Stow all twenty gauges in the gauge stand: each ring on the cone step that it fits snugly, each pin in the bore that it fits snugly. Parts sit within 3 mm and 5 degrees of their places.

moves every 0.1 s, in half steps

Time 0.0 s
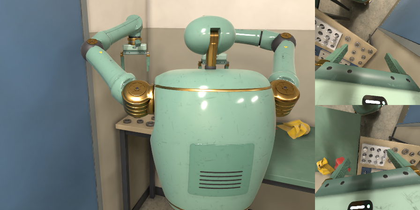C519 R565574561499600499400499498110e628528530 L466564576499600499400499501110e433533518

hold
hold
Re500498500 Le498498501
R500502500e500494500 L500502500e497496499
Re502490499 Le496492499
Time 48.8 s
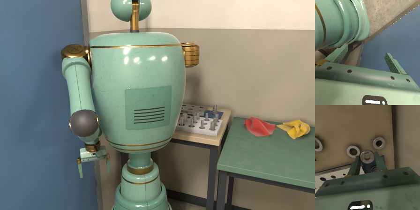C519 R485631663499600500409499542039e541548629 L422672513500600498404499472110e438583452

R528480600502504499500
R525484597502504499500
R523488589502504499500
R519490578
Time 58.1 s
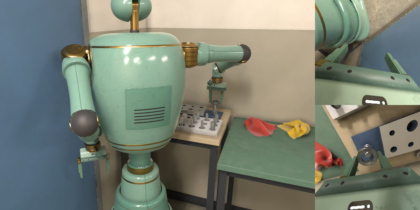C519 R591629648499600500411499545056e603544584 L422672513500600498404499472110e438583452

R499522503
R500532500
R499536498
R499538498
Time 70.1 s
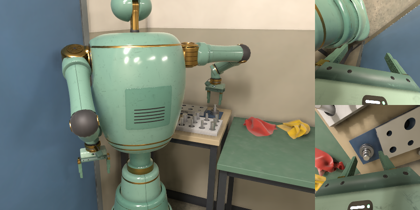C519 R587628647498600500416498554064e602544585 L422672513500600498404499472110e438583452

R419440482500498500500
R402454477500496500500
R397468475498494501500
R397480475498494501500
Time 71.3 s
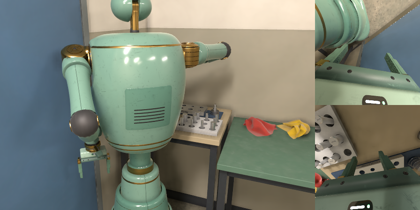C519 R521625633499600500411499546064e585544609 L422672513500600498404499472110e438583452

R394532478501494502500
R396532477500494500500
R398534477
R398534477501496502500
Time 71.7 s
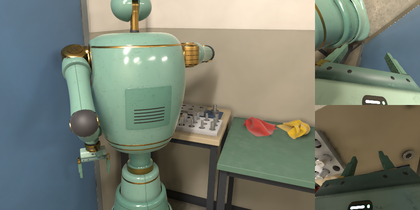C519 R498632628500600500410500543064e566549621 L422672513500600498404499472110e438583452

R397532481501494502500
R398530485
R398532485501496502500
R398532483501496502500
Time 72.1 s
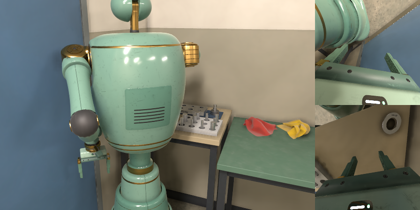C519 R476639625499600500408500540064e544556627 L422672513500600498404499472110e438583452

R396526479501496502500
R398518477501496502500
R415510479501496502500
R441508486
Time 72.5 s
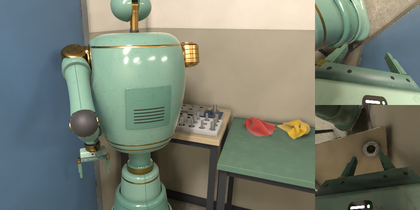C519 R456643620499600500407499537064e524561626 L422672513500600498404499472110e438583452

R467504494501498502500
hold
R498500501
hold
hold
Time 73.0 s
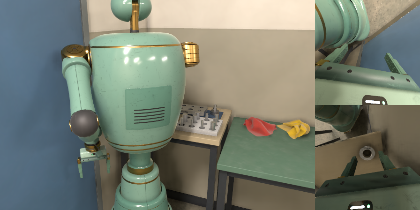C519 R453643620499600500407499537064e520562626 L422672513500600498404499472110e438583452

R500506500
R500518500
R499524498
R499524498
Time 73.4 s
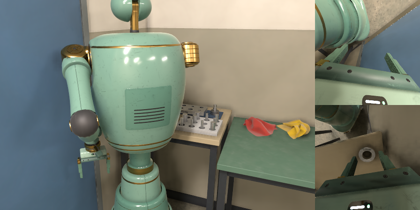C519 R453647620499600500407499537064e519564625 L422672513500600498404499472110e438583451

R497518499
R499512498
R500506500
R500502500
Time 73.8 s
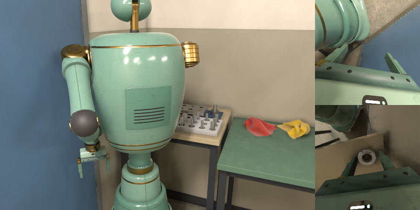C519 R453650620499600500407499537064e519566624 L422672513500600498404499472110e438583451

hold
R500500500500500500460
R502500499500500500460
R501500497500500500460
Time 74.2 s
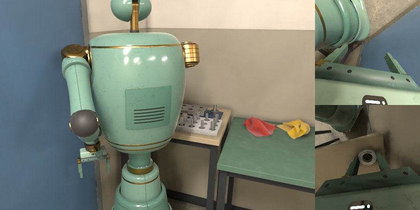C519 R453650619499600500407499537049e519566624 L422672513500600498404499472110e438583452

R502500499500500500490
R500498500500500500490
R500498500500500500490
hold
R500494500
R504488501
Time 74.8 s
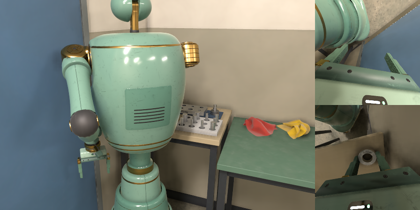C519 R453649619499600500407499537049e519566624 L422672513500600498404499472110e438583452

R518484505
R539480508500502500500
R566478516500504500500
R591478521500504500500
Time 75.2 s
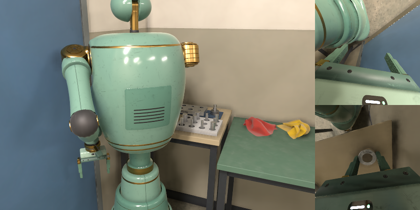C519 R464645622498600500408498538049e527562626 L422672513500600498404499472110e438583451

R606480522499504498500
R611480523499504498500
R609480519497504499500
R609480519500504500500
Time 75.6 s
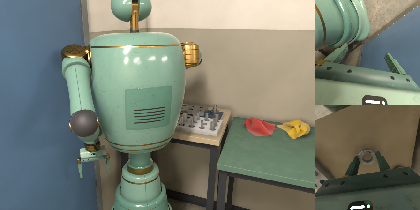C519 R488641627498600500409498541049e550556626 L422672513500600498404499472110e438583452

R609480523500506500500
R607480530499506498500
R607478530499504498500
R608476528499504498500
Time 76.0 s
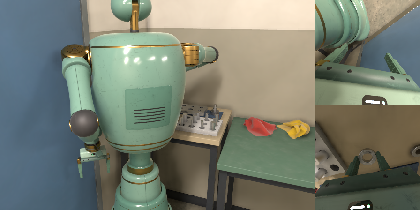C519 R511636633498600500410498544049e571550618 L422672513500600498404499472110e438583451

R611478523499504498500
R614478520499504498500
R611480518500506500500
R609482517500506500500
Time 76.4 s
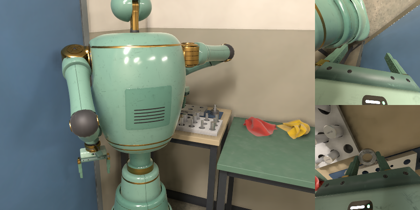C519 R535632637498600500412498548049e588546605 L422672513500600498404499472110e438583452

R605480518499504498500
R604480521499504498500
R607486524499506498500
R611490525
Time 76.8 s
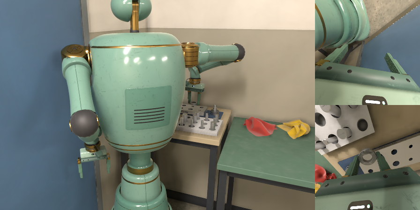C519 R558628642498600500414499551049e598544593 L422672513500600498404499472110e438583452

R611490523502504499500
R610490521502506499500
R606494522499506498500
R595498521499504498500
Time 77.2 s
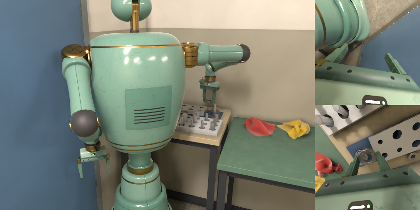C519 R582627646498600500416498554049e602544585 L422672513500600498404499472110e438583451

R570500515
R544502507501502497500
R520506502
R504510501
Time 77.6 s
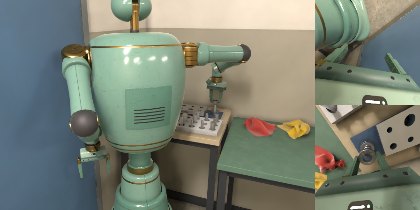C519 R590628648499600500416499554049e603544584 L422672513500600498404499472110e438583451

hold
hold
hold
hold
R499502498
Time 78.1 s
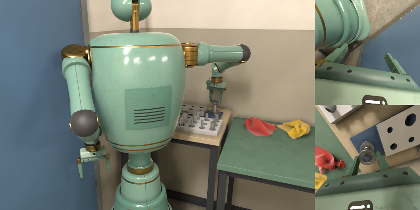C519 R590629648499600500416499554049e603545585 L422672513500600498404499472110e438583452

R499512498
R501522497
R500528500
R498530501
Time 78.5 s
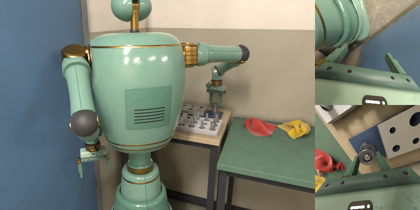C519 R590634648499600500416499554049e602545586 L422672513500600498404499472110e438583452

R499528498
R501524496
R499520498
R500518500
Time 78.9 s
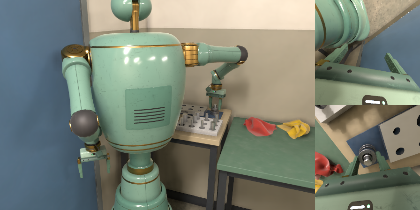C519 R590640648499600500416499554049e601546588 L422672513500600498404499472110e438583452

R500514500
R500510500
hold
hold
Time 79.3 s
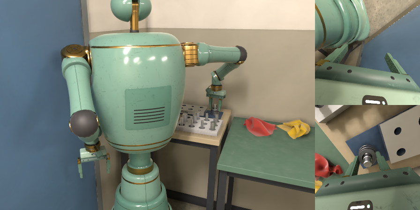C519 R590641648499600500416499554048e600547589 L422672513500600498404499472110e438583452

hold
R500500500
hold
hold
hold
R500498500
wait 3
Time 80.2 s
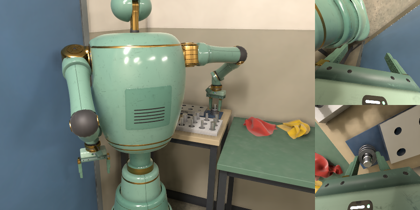C519 R590641648499600500416499554048e600547589 L422672513500600498404499472110e438583451

R500500500500500500515
R500500500500500500512
hold
hold
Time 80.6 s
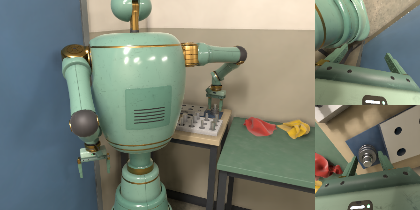C519 R590641648499600500416499554060e600547589 L422672513500600498404499472110e438583452

R499496498
R497484499
R496470499
R496452499
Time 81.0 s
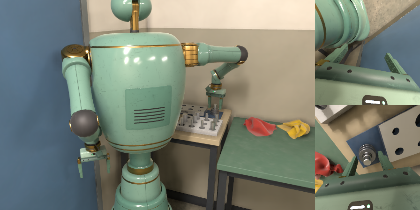C519 R590638648499600500416499554060e601546588 L422672513500600498404499472110e438583452

R488440502
R462440506500498500500
R434448509500496500500
R411464512498496501500
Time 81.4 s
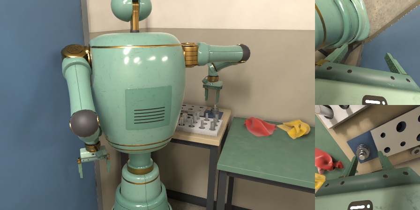C519 R582625649499600501415499553060e602544586 L422672513500600498404499472110e438583452

R397478513498496501500
R392490512500494500500
R391494513500494500500
R392502512500496500500
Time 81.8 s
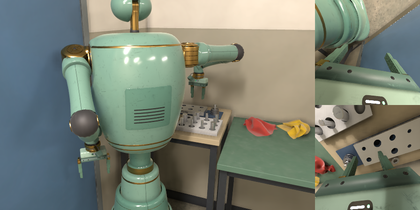C519 R559622652499600500413499550060e596545596 L422672513500600498404499472110e438583452

R393510514501494502500e451502562
R394518516501494502500e443502565
R392524518500496500500
R394530516500494500500
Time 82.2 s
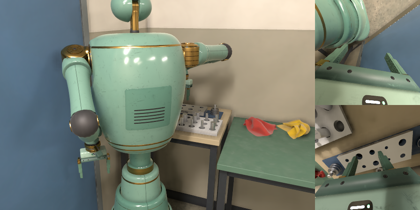C519 R536626655499600500412499547060e584546610 L422672513500600498404499472110e438583451

R396532515501494502500
R394532511501494502500
R390534511501494502500
R390534511
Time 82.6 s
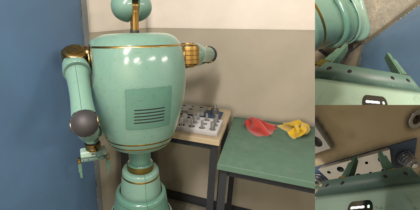C519 R513634658499600500410499543060e566551621 L422672513500600498404499472110e438583451

R388534511500496500500
R391530514502494499500
R392528516503494501500
R396524517501494502500
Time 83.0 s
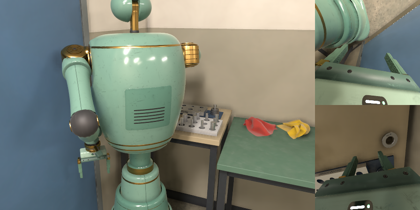C519 R489640661499600499408499540060e544557627 L422672513500600498404499472110e438583451

R404520516501494502500
R428512513
R456506508503498501500
R482502504
